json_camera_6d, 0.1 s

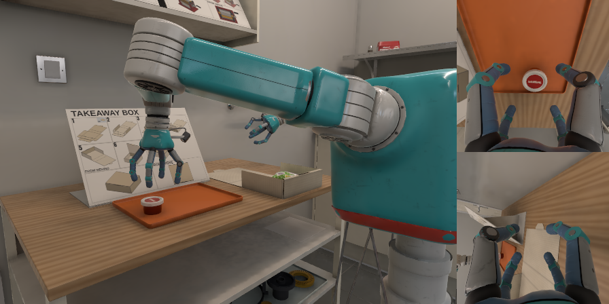R 102 -76 1289, -86 51 -7, 51 85 -14, 60, tips 0 -37 123, 36 0 123, 0 36 123, -37 0 123. L -186 67 758, -6 99 11, 100 6 -3, 94, tips 0 54 123, 54 0 123, 0 -53 123, -54 0 123. Base. Camera 275, 0 -99 -16
{"right": {"position": [0.102, -0.076, 1.289], "rotation": [0.017, 0.156, 0.988, 0.510, 0.848, -0.143], "gripper": 0.060, "thumb": [0.000, -0.037, 0.123], "index": [0.036, 0.000, 0.123], "middle": [0.000, 0.036, 0.123], "ring": [-0.037, 0.000, 0.123]}, "left": {"position": [-0.186, 0.067, 0.758], "rotation": [0.036, -0.109, 0.993, 0.998, 0.063, -0.030], "gripper": 0.094, "thumb": [0.000, 0.054, 0.123], "index": [0.054, 0.000, 0.123], "middle": [0.000, -0.053, 0.123], "ring": [-0.054, 0.000, 0.123]}, "base": [0.000, 0.000, 0.000]}

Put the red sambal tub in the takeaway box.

{"right": {"position": [0.102, -0.076, 1.289], "rotation": [0.017, 0.156, 0.988, 0.510, 0.848, -0.143], "gripper": 0.060, "thumb": [0.000, -0.036, 0.123], "index": [0.036, 0.000, 0.123], "middle": [0.000, 0.037, 0.124], "ring": [-0.037, 0.000, 0.123]}, "left": {"position": [-0.192, 0.102, 0.751], "rotation": [0.036, -0.091, 0.995, 0.997, 0.079, -0.028], "gripper": 0.090, "thumb": [0.000, 0.052, 0.123], "index": [0.049, 0.000, 0.123], "middle": [0.000, -0.048, 0.123], "ring": [-0.049, 0.000, 0.123]}, "base": [0.000, 0.000, 0.000]}
